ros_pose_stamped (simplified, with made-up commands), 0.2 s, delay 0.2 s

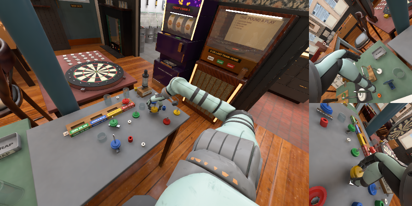R 366 -472 49, 0 0 -100, 88 47 0, 35, tips 12 15 104, 18 63 105, 3 63 105. L 516 204 284, 0 0 -100, -100 0 0, 81, tips 13 10 103, 18 -89 104, 3 -90 105. Base. Head -52 37. Camera 117 -70 515, 40 -63 -67, -78 -61 11
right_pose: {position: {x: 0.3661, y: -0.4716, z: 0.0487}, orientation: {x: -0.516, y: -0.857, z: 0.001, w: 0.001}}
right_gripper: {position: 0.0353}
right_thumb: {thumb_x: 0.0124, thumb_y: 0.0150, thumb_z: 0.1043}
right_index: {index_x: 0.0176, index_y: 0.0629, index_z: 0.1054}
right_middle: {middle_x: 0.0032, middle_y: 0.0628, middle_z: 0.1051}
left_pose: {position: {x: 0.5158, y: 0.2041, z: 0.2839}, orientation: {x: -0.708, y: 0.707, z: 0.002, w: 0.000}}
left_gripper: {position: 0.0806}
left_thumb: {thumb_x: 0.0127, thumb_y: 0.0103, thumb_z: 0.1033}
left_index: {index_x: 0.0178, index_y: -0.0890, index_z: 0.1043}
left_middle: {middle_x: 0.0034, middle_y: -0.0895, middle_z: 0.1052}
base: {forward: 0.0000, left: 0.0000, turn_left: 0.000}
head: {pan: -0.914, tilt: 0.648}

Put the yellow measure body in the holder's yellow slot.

right_pose: {position: {x: 0.4067, y: -0.4374, z: 0.0863}, orientation: {x: -0.458, y: -0.889, z: -0.004, w: 0.017}}
right_gripper: {position: 0.0203}
right_thumb: {thumb_x: 0.0137, thumb_y: 0.0346, thumb_z: 0.0996}
right_index: {index_x: 0.0170, index_y: 0.0492, index_z: 0.1025}
right_middle: {middle_x: 0.0035, middle_y: 0.0553, middle_z: 0.1031}
left_pose: {position: {x: 0.5157, y: 0.2043, z: 0.2839}, orientation: {x: -0.708, y: 0.707, z: 0.001, w: 0.000}}
